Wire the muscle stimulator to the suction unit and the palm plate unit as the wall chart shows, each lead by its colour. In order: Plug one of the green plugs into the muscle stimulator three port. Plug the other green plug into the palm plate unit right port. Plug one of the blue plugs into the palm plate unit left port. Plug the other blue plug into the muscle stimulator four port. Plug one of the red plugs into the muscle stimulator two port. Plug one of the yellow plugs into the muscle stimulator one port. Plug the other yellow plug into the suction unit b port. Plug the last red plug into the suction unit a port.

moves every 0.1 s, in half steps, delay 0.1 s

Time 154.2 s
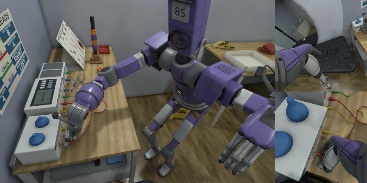C539 R429678353475576439484559580002t518534606i519557608m506545562r489544556e470628431 L570588305500600500579500562096t515512623i521394624m504394625r487393622e641593325

Rt503518490i504483489
Rt503520488i504481487
hold
hold
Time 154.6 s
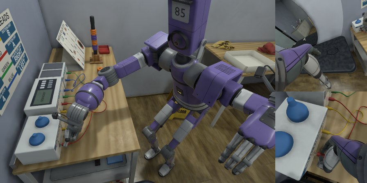C539 R428678353475576439484559580001t518535606i519557607m506545562r489544556e470628431 L570588305500600500579500562096t515512623i521394624m504394625r487393622e641593325

R492500499
R486498496
R482498496
R481498498
